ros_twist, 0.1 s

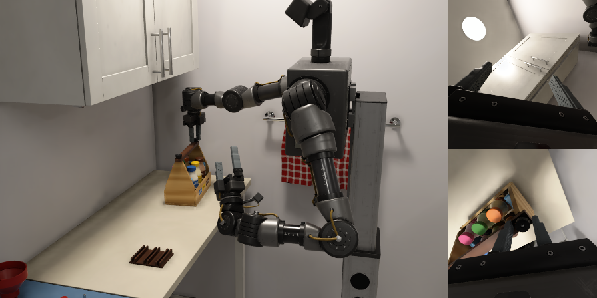R 658 -492 227, 0 0 -100, -36 -93 0, 36. L 303 240 378, 26 -59 77, 56 -55 -62, 110. Base. Camera -85 1626 824, 26 -92 -28, -96 -27 -1

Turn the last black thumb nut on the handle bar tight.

right_twist: {linear: {x: 0.000, y: 0.000, z: 0.000}, angular: {x: 0.00, y: 0.00, z: 0.00}}
right_gripper: {position: 0.036}
left_twist: {linear: {x: 0.000, y: 0.000, z: 0.000}, angular: {x: 0.00, y: 0.00, z: 0.00}}
left_gripper: {position: 0.110}
cmd_vel: {linear: {x: 0.000, y: 0.000}, angular: {z: 0.00}}
